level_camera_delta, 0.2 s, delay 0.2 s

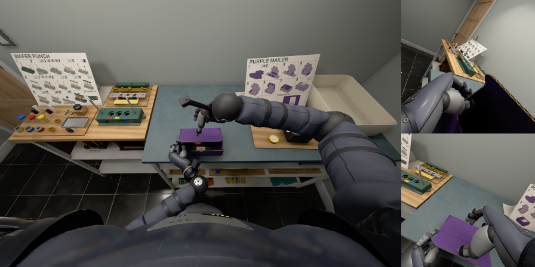R -11 441 325, -31 95 -10, -2 10 100, 60, tips 15 9 125, 24 84 125, 7 84 125, -10 40 66, -21 39 60. L -99 582 322, 5 25 97, 100 6 -7, 0, tips 15 -38 125, 23 -52 126, 7 -52 125, -10 -43 56, -22 -42 51. Base. Head 0 57. Camera 1547, 0 84 54, 100 0 0

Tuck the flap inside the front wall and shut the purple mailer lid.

R479531514502495484499i500500500m500500500r500500499l500500500 L500501501500500500500t500488496i499508497m500504498r500501500l501500501 B500500500
